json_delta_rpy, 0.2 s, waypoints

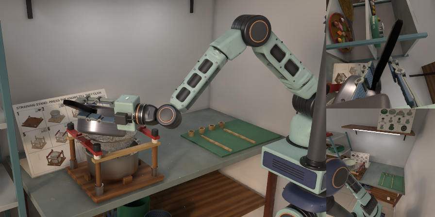R 407 670 1201, 80 60 -1, -8 12 99, 39. Base. Camera -587 1080 1551, 77 -56 -32, -58 -81 1

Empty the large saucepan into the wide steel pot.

{"arm": {"position": {"x": 0.5, "y": -4.3, "z": 10.8}, "rotation": {"roll": -1.9, "pitch": -2.3, "yaw": 0.3}, "grip": 0.00}, "base": {"forward": -0.1, "left": -0.7, "turn_left": 0.0}}
